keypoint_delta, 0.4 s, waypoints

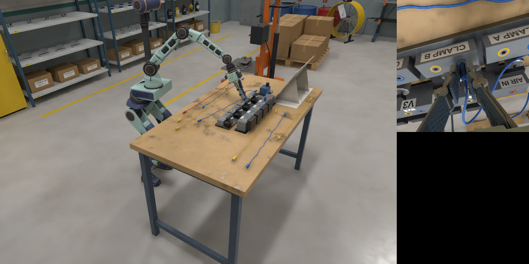R 301 862 1858, 42 86 -29, 56 1 83, 13. Base. Camera 944, -1 53 85, 100 2 0

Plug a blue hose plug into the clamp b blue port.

R499513500507500510493500489
